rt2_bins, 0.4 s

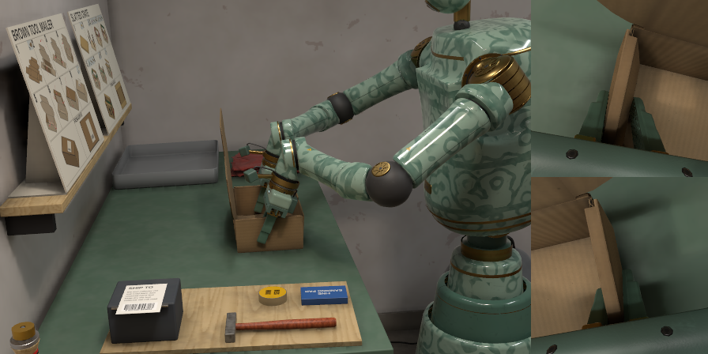R 571 -162 24, 36 0 -93, 0 -100 0, 9. L 574 89 37, 41 0 -91, 1 -100 0, 27. Base. Camera 627 1682 641, -4 -96 -28, -100 6 -5

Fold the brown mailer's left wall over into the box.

0 128 128 128 128 128 128 255 128 133 128 129 126 127 224 128 128 128
